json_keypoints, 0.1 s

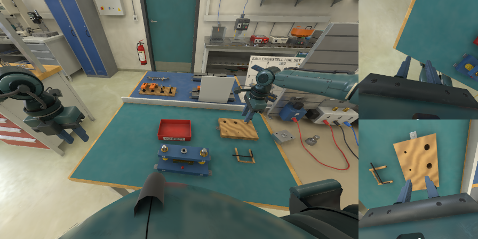R 474 -411 110, 1 1 -100, 96 -26 0, 34. L 410 289 181, 1 0 -100, 0 -100 0, 38. Base. Head -10 45. Camera 109 -14 519, 70 -12 -71, -17 -99 0
{"right": {"points": [473.6, -412.1, 229.9, 448.2, -403.7, 109.9, 500.3, -417.9, 110.0]}, "left": {"points": [409.5, 289.6, 301.2, 410.5, 260.2, 181.3, 410.3, 318.4, 181.1]}, "base": [0.0, 0.0, 0.000], "head": [-0.173, 0.786]}

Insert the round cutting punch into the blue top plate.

{"right": {"points": [492.4, -462.5, 218.9, 467.6, -454.5, 98.7, 519.6, -468.7, 99.1]}, "left": {"points": [409.3, 289.5, 301.6, 410.4, 260.0, 181.7, 410.1, 318.2, 181.5]}}
